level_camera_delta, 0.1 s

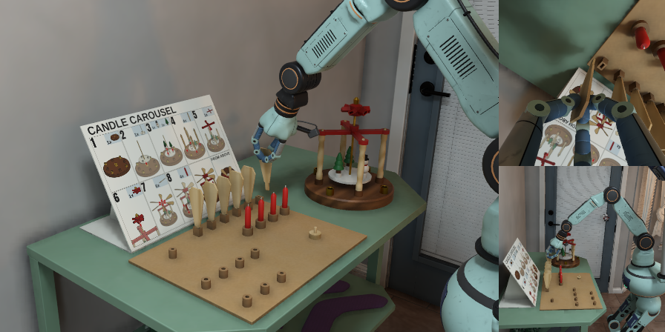R 48 473 1356, -29 89 34, -58 12 -80, 1, tips 0 -10 147, 6 5 146, -6 5 146. Base. Camera 1436, 1 35 94, 100 -2 0

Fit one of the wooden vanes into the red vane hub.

R531491515512490478499t500512494i489492493m511491492
